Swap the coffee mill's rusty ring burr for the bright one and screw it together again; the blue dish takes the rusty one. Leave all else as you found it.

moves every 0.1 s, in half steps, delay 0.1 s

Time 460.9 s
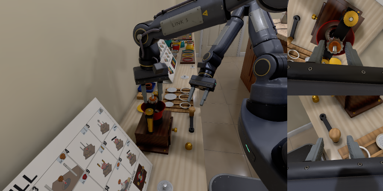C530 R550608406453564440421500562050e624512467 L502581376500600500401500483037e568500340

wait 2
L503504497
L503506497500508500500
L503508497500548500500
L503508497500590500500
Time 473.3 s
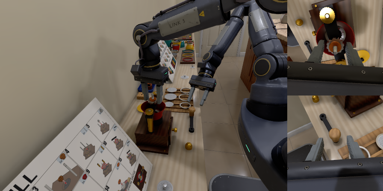C530 R550608406453564440421500562050e623512467 L502581376501600500411500545045e564500334

L501500499499390501500
L501498499499432501500
hold
hold
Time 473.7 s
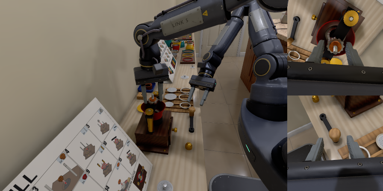C530 R550608406453564440421500562050e623512467 L502581376500600500401500484045e568500339

L501500496500500500482
hold
hold
hold
hold
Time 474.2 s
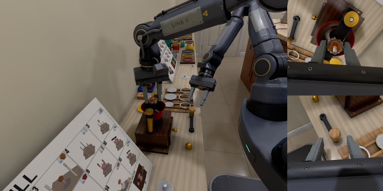C530 R550608406453564440421500562050e623512467 L502581376500600500401500484037e568500339

hold
L501502499
L501506499501508501500
L501508499500546500500
L501508499501588499500
L501508499501612499500
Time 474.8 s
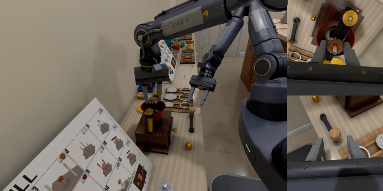C530 R550608406453564440421500562050e623512467 L502581376500600500400500496037e567500339

L503508497500618500500
L503508497500620500500
L503508497500620500500
L501508499501618499500
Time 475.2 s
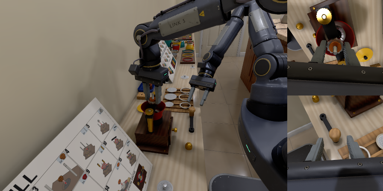C530 R550608406453564440421500562050e623513467 L502581376500600500428500570037e563500332

L501508499500618500500
L501508499500618500500
L503508497500618500500
L503508497500618500500
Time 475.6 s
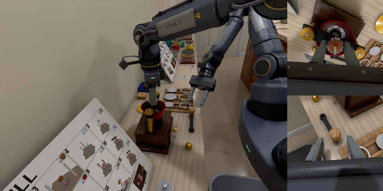C530 R550608406453564440421500562050e623513467 L502581376500600500504500600037e559500327

L503508497500616500500
L503508497499618499500
L501508499499620499500
L503508497500616500500
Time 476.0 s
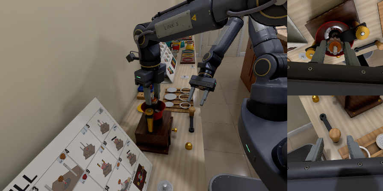C530 R550608406453564440421500562050e623512467 L502581376500600500577500563037e556502322

L503508497500618500500
L503508497500618500500
L501508499499618499500
L501508499499616499500
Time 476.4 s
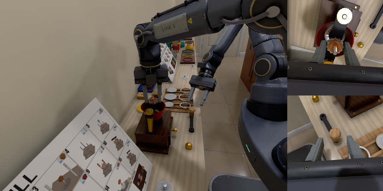C530 R550608406453564440421500562050e623512467 L502582376499600500599501485037e552504318

L503508497500620500500
L501508496500620500500
L501508496500620500500
L501508499500616500500
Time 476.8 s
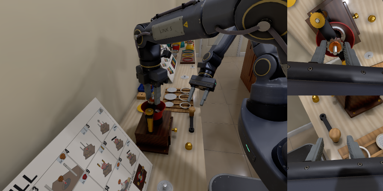C530 R550608406453564440421500562050e623512467 L502582376499600500564500423037e548506314

L501506499500612500500
L501504499500572500500
L501500499500528500510
L503498497500506500508
